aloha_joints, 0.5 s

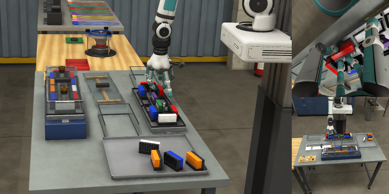R joints 17 39 131 -23 10 1, 409 -122 911, 0 -7 -100, 100 8 -1, 29, tips 0 -24 146, 96 -31 143, 13 18 147, -12 18 146, -90 -29 145. Torso joints 836. Base. Camera 696 1819 1583, -11 -93 -35, -99 10 5
[0.290, 0.681, 2.278, -0.400, 0.178, 0.021, 0.19, 0.000, -0.024, 0.146, 0.096, -0.031, 0.143, 0.013, 0.018, 0.147, -0.012, 0.018, 0.146, -0.090, -0.029, 0.145, 0.836, 0.000, 0.000, 0.000]

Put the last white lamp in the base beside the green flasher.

[0.264, 0.523, 2.331, -0.258, 0.278, -0.124, 0.24, 0.000, -0.027, 0.146, 0.107, -0.035, 0.135, 0.016, 0.022, 0.147, -0.016, 0.022, 0.146, -0.110, -0.035, 0.132, 0.836, 0.000, 0.000, 0.000]
